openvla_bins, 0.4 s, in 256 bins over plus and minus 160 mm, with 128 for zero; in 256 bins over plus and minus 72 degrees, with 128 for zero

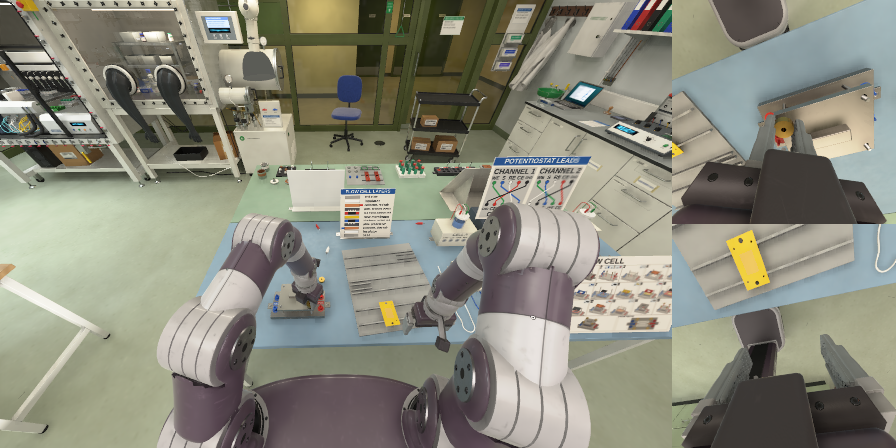R 258 310 663, 0 72 69, 100 -1 1, 94. L -94 285 810, 0 72 69, -88 -33 35, 25. Base. Camera 868, 0 -72 -69

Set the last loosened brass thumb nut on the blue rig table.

128 128 128 128 128 128 255 128 124 125 128 137 136 52 128 128 128
